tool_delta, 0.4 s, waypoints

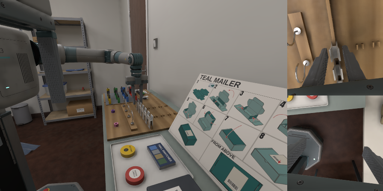R -166 76 187, 0 100 0, 6 0 -100, 128. L -45 286 811, 0 100 0, 96 0 29, 33. Base. Camera 352, -1 29 96, 100 3 0

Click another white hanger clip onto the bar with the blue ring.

R500499500500500500500 L500500500500499500467 B500500500
